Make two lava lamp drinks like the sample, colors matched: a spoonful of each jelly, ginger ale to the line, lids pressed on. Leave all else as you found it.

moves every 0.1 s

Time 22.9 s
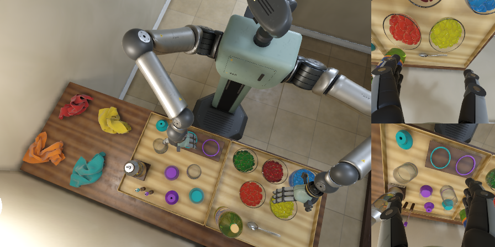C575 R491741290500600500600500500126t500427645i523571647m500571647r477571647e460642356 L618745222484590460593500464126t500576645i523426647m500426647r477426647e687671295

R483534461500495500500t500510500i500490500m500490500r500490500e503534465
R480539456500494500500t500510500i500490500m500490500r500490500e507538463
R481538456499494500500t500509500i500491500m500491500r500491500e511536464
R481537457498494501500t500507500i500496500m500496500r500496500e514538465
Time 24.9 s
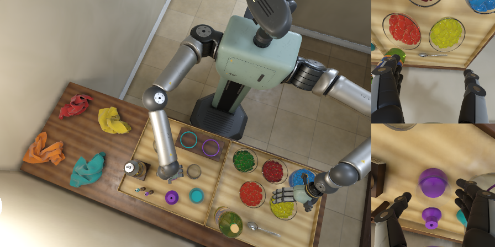C575 R477788257500600500599500515093t500444645i523555646m500555646r477555646e469684326 L618745222484591461593500464126t500576645i523426647m500426647r477426647e687671295

R499514502
R499507501
R500503502
R500500502
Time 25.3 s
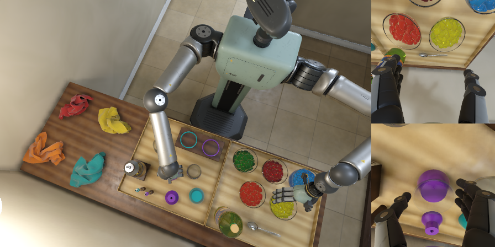C575 R477792257500600500599500515094t500443645i523555647m500555647r477555647e470687325 L618745222484591460593500464126t500576645i523426647m500426647r477426647e687671295

hold
Rt500502500i500499500m500499500r500499500
Rt500506500i500496500m500496500r500496500
R499499502500499500500t500505500
Ri500496500m500496500r500496500
Rt500502500i500495500m500495500r500495500
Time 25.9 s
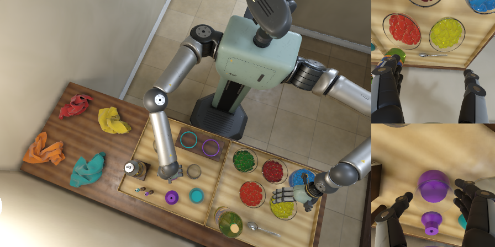C575 R477792258500600500599500516085t500448645i523550647m500550647r477550647e470687326 L618745222484591460593500464126t500576645i523426647m500426647r477426647e687671295

hold
Rt500502500i500495500m500495500r500495500
Rt500503500i500495500m500495500r500495500
Rt500503500i500495500m500495500r500495500
Rt500504500i500495500m500495500r500495500
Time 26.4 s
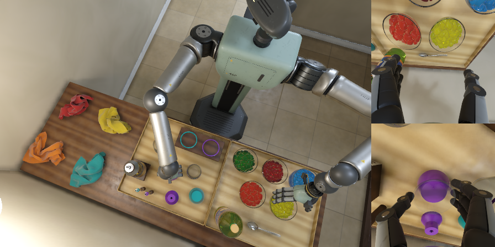C575 R477792258500600500599500516076t500450645i523544647m500544647r477544647e470687326 L618745222484591460593500464126t500576645i523426647m500426647r477426647e687671295

Rt500504500i500495500m500495500r500495500
Rt500504500i500495500m500495500r500495500
Rt500504500i500495500m500495500r500495500
Rt500504500i500495500m500501500r500495500
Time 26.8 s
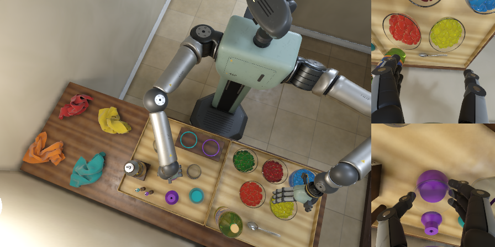C575 R477792258500600500599500516069t500454645i523539647m500540647r477539647e470687326 L618745222484591460593500464126t500576645i523426647m500426647r477426647e687671295

Rt500499500i500495500r500495500
Rt500499500i500495500r500495500
Ri500495500r500495500
Ri500495500r500495500
Ri500495500r500495500
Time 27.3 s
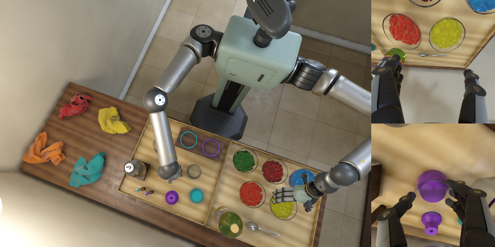C575 R477792258500600500599500516071t500453645i523532647m500542647r477532647e470687326 L618745222484591460593500464126t500576645i523426647m500426647r477426647e687671295

Rt500501500i500499500r500499500
Rt500508500i500498500m500497500r500498500
Rt500515499i500496499m500493499r500495499
Rt500518498i500493498m500492499r500493498
Ri500492498r500492498
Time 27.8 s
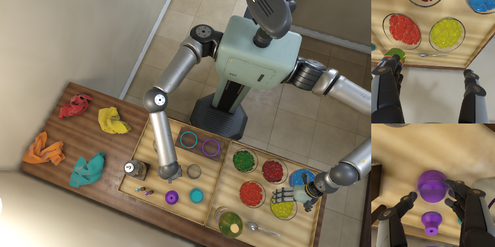C575 R477792258500600500599500516065t500458645i523532647m500540647r477532647e470687326 L618745222484591460593500464126t500576645i523426647m500426647r477426647e687671295

Rt500515498i500488497m500490499r500488497
Rt500514499i500488498
hold
R500498501r500488498
R500494501
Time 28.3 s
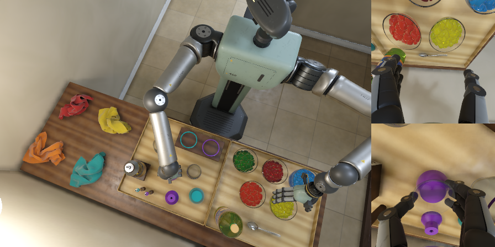C575 R477792257500600500599500516064t500459644i523531647m500540647r477532647e470687325 L618745222484591460593500464126t500576645i523426647m500426647r477426647e687671295

R500488502
R500480506
R502475511
R505479525
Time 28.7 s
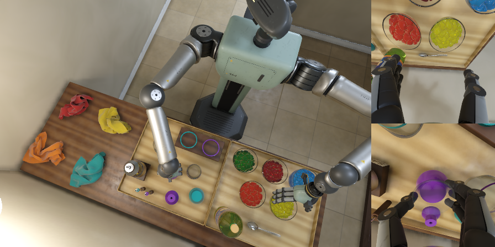C575 R478783260500600499599500516064t500458644i523531647m500540647r477532647e467682328 L618745222484591461593500464126t500576645i523426647m500426647r477426647e687671295

R510488539
R514493548
R520495549e477494522
R529497544e488494513
